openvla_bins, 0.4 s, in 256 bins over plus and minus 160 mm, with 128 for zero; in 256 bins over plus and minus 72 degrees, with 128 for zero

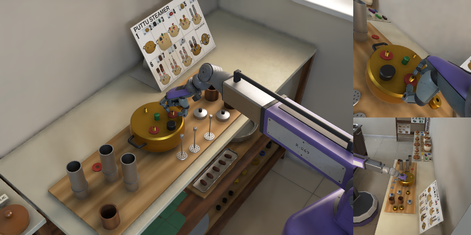R -12 -12 1492, -10 80 59, -93 -28 23, 11, tips 18 25 105, 18 69 105, 7 33 70, -8 28 65, -17 30 57. Base. Camera 1148, -1 -70 -71

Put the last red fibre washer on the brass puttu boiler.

128 128 128 128 128 128 61 127 122 129 127 134 128 127 130 136 127 129 134 127 129 134 128 128 128
